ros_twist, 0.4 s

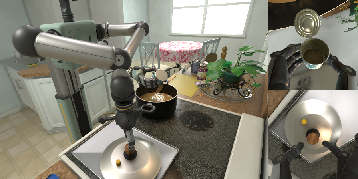R 622 -387 111, 1 0 -100, -65 76 0, 50, tips 0 -34 145, 23 102 129, 0 33 147, -23 101 131. L 620 -20 224, 99 -11 -4, 12 91 41, 62, tips 0 42 145, 23 -36 147, 0 -38 147, -23 -34 147. Base. Camera 850 -762 550, -40 80 -45, 91 42 -6

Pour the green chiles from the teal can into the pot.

right_twist: {linear: {x: 0.000, y: 0.000, z: 0.000}, angular: {x: 0.00, y: 0.00, z: 0.00}}
right_gripper: {position: 0.051}
right_thumb: {thumb_x: 0.000, thumb_y: 0.000, thumb_z: 0.000}
right_index: {index_x: 0.000, index_y: 0.000, index_z: 0.000}
right_middle: {middle_x: 0.000, middle_y: 0.000, middle_z: 0.000}
right_ring: {ring_x: 0.000, ring_y: 0.000, ring_z: 0.000}
left_twist: {linear: {x: 0.004, y: -0.017, z: -0.055}, angular: {x: 0.92, y: 0.01, z: -0.07}}
left_gripper: {position: 0.048}
left_thumb: {thumb_x: 0.000, thumb_y: 0.000, thumb_z: 0.000}
left_index: {index_x: 0.000, index_y: 0.000, index_z: 0.000}
left_middle: {middle_x: 0.000, middle_y: 0.000, middle_z: 0.000}
left_ring: {ring_x: 0.000, ring_y: 0.000, ring_z: 0.000}
cmd_vel: {linear: {x: 0.000, y: 0.000}, angular: {z: 0.000}}
